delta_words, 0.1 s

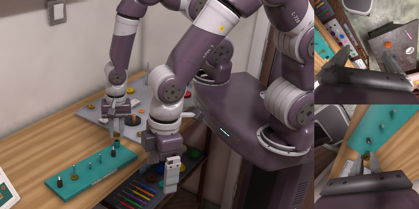R -108 651 964, 0 100 1, -99 0 -14, 23. L 34 510 600, 0 100 0, 36 0 -93, 94. Base. Camera 743, 2 48 87, 100 -5 0

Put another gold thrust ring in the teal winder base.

R left 34 up 3 near 48 tipnear 1 cw 1 close 23 L left 1 tipaway 0 B500500500
